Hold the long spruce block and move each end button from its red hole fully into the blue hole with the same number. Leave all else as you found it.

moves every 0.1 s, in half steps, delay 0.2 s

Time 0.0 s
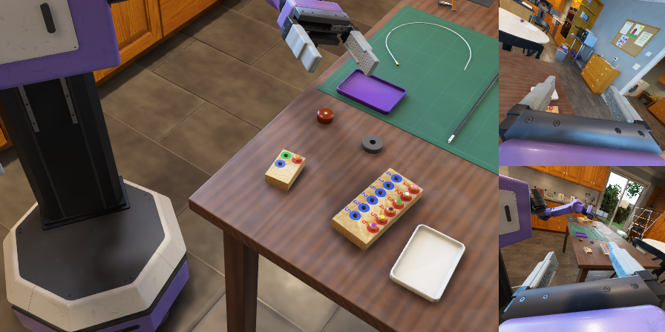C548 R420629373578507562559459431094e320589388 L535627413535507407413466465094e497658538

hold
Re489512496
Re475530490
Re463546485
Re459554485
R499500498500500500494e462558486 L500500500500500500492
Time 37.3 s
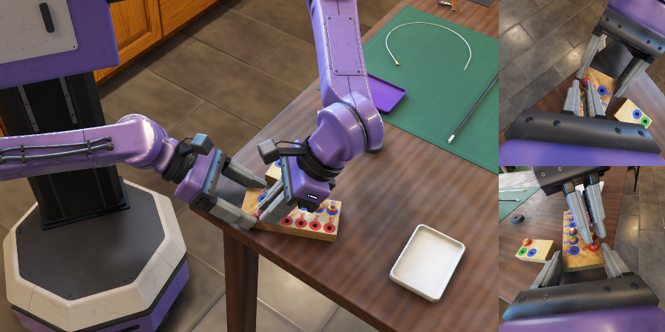C548 R505687397586548480478500402069e378648388 L508683390450587497494500600013e526617472

R500508500 L502466499
R500502500502500504512 L498472510
L487476533
R496496500 L481484552
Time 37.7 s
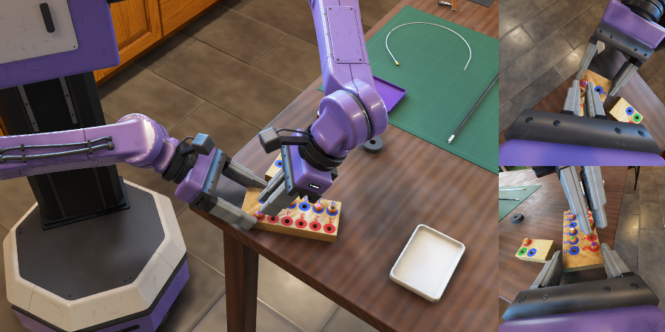C548 R505688397585550481478500402078e378647388 L508677390450586497494500600013e525616474

R488492504 L479500557
R482496504 L483514546
R481500503 L490524525
R483502502 L496522511
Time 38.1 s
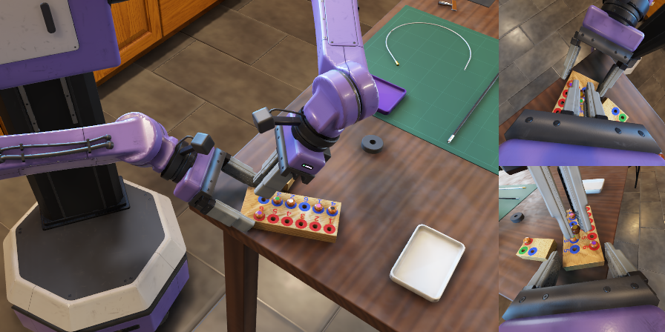C548 R504687398584550481478500402081e378646388 L505676397450587497494500600013e527617481

R490502503500498500500 L499516503
hold
hold
R500500500 L500500500
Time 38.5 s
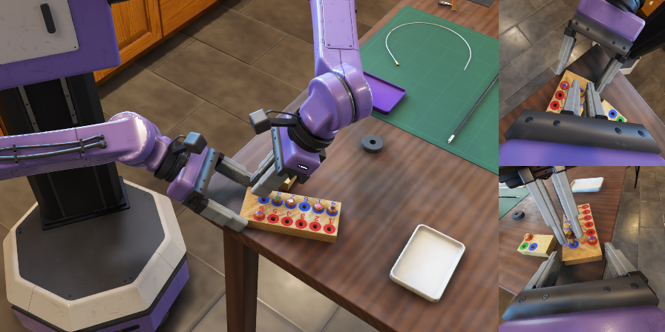C548 R502687398585550481478500402081e375646386 L505679400450586497494500600013e527618484

R500500500500500500460
R500500500500500500460
R500500500500500500460
R500500500500500500490
R500500500500500500490
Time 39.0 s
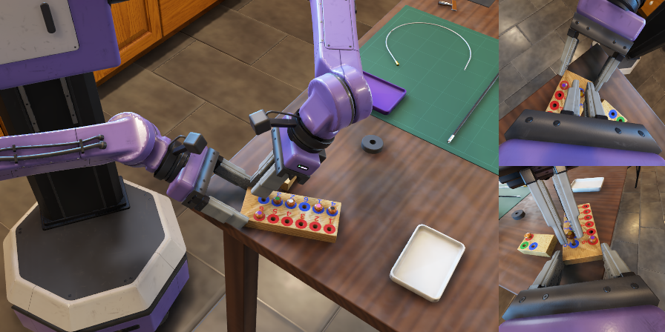C548 R502687398585550482479500402069e375646386 L505679400450586497494500600013e527618484

R500498500500500500490
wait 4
R498502501 L497502499
R498504501 L497504499
L497508499
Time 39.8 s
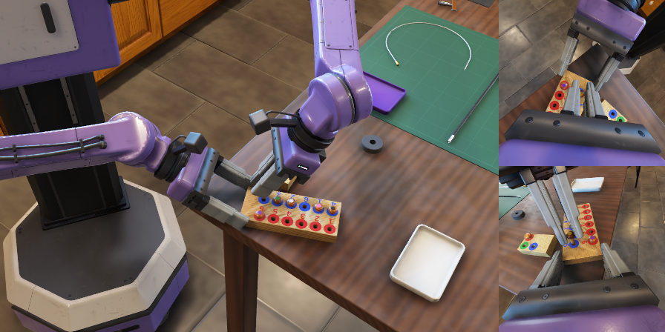C548 R502687398584550482479500402069e375646386 L505679399450586497494500600013e527618484

L498508501
L500512500
L500514500
L500518500
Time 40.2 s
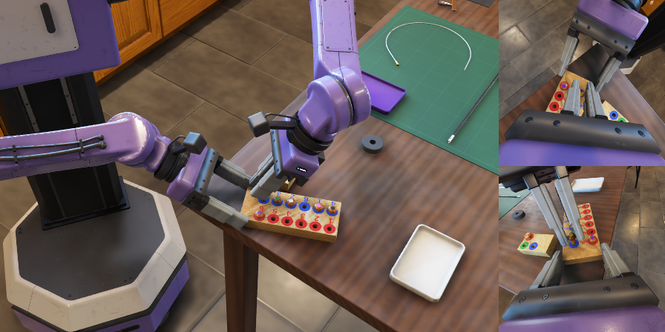C548 R502687398585550481479500402069e375647386 L504681399450586497494500600013e527619484

L500522500
L500524500
L500522500
hold
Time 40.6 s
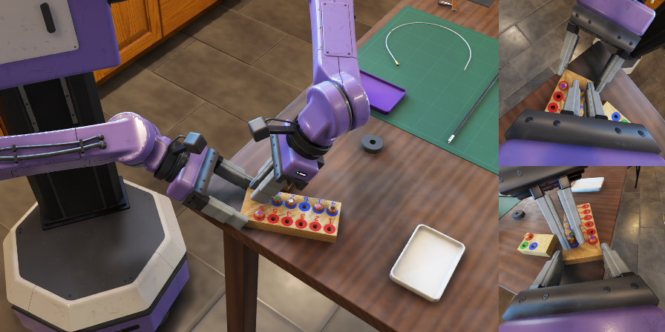C548 R502688398585550481478500402069e375647386 L504683400450586497494500600013e527619483

R500504500
R500506500 L500504500
R500508500 L500498500
L500496500
hold
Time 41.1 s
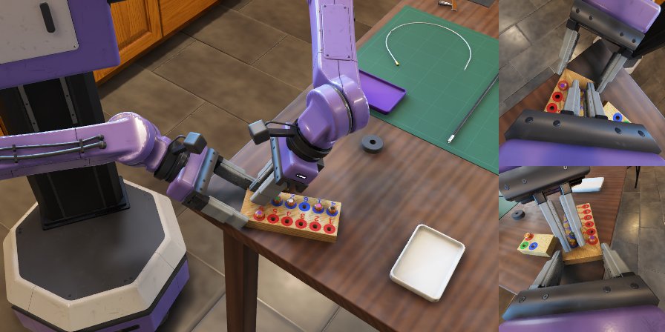C548 R502688398585550481478500402069e375647386 L504684400450586497494500600013e527619483

hold
hold
R500506500 L500496500500500500510
R500504500 L500494500500500500509
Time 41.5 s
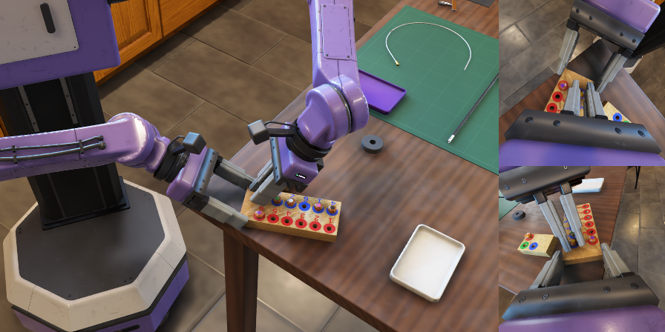C548 R502687398585549481479500402069e375647386 L504684400450587497494500600013e527619483

L502484499
L500472496
L496472479
L492480462
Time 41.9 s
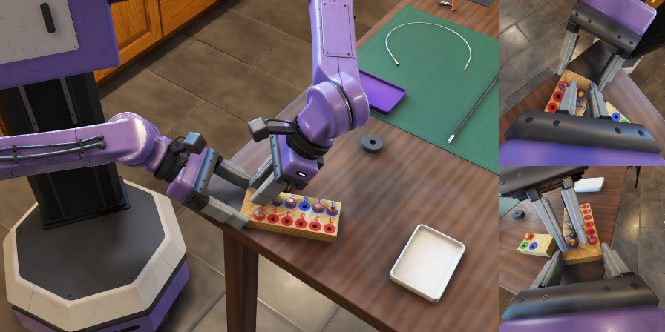C548 R502687398585550482479500402069e375647386 L504682399450587497494500600022e527619483

L489496452
L490512453
L493522468
L496526484
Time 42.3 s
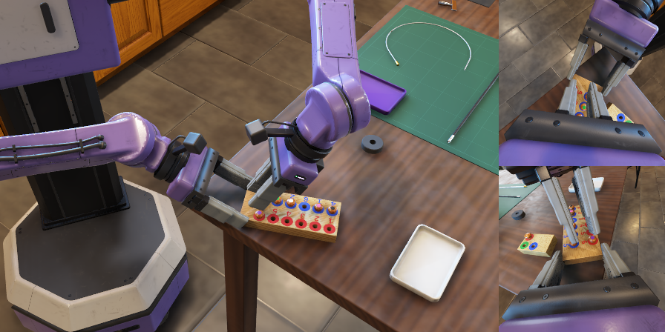C548 R502687398585550481479500402069e375647386 L503680393450587497494500600022e526616476

L498522496
L500516500
L500510500
hold
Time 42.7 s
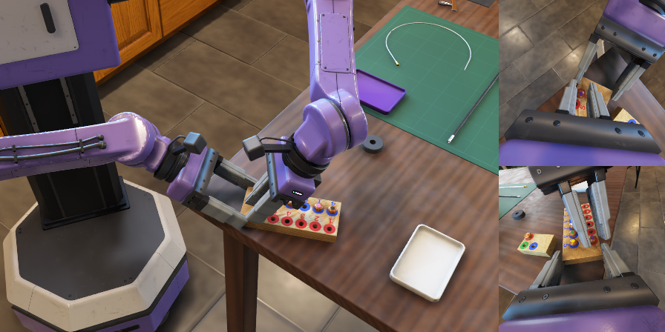C548 R502687398585550481479500402069e375647386 L503683391450586497494500600022e526617474

hold
hold
L500500500500500500478
hold
hold
